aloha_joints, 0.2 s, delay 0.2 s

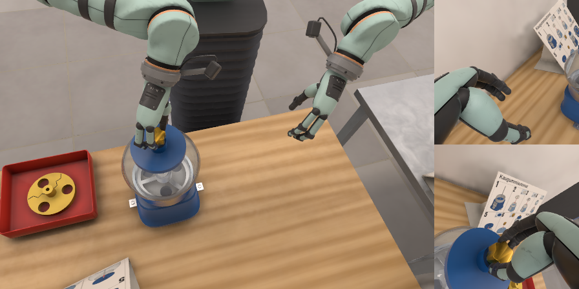R joints 86 54 -78 100 92 -109 136, 551 -189 323, 0 1 -100, 82 -57 0, 28, tips 11 18 104, 20 58 106, 4 60 106. L joints 74 55 -63 98 90 -59 72, 551 80 342, -10 -41 -91, -97 24 0, 52, tips 13 -7 105, 18 -72 105, 4 -71 105. Torso joints 316. Camera 862 -159 825, -48 14 -86, 15 99 8
[1.298, 0.965, -1.097, 1.712, 1.566, -1.026, 1.254, 0.65, 0.013, -0.007, 0.105, 0.018, -0.072, 0.105, 0.004, -0.071, 0.105, 1.505, 0.939, -1.355, 1.752, 1.606, -1.907, 2.379, 0.35, 0.011, 0.018, 0.104, 0.020, 0.058, 0.106, 0.004, 0.060, 0.106, 0.316]

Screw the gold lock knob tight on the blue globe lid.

[1.298, 0.964, -1.097, 1.711, 1.566, -1.026, 1.253, 0.65, 0.013, -0.006, 0.104, 0.018, -0.072, 0.105, 0.004, -0.071, 0.105, 1.508, 0.939, -1.359, 1.751, 1.612, -1.915, 2.378, 0.37, 0.011, 0.017, 0.104, 0.020, 0.059, 0.106, 0.003, 0.061, 0.106, 0.316]
